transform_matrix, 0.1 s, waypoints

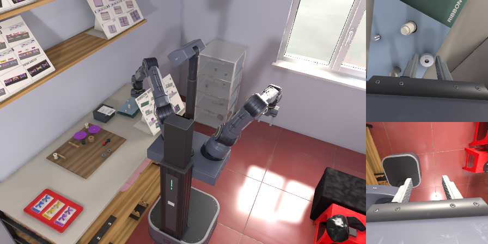R 296 -365 306, 0 0 -100, -1 -100 0, 62. L 344 610 55, 0 0 -100, 42 -91 0, 35. Base. Camera -1192 -511 1441, 69 33 -64, 46 -89 4
right matrix: 1.000 -0.005 0.002 0.296 -0.005 -1.000 -0.001 -0.365 0.002 0.001 -1.000 0.306; gripper: 0.062
left matrix: 0.910 0.415 -0.003 0.344 0.415 -0.910 0.002 0.610 -0.002 -0.003 -1.000 0.055; gripper: 0.035
base: 0.000 0.000 0.000

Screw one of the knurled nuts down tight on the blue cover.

right matrix: 1.000 0.001 -0.002 0.296 0.001 -1.000 0.000 -0.365 -0.002 0.000 -1.000 0.306
left matrix: 0.205 0.979 0.000 0.344 0.979 -0.205 0.000 0.610 0.000 0.000 -1.000 0.055; gripper: 0.036
base: 0.000 0.000 -0.001
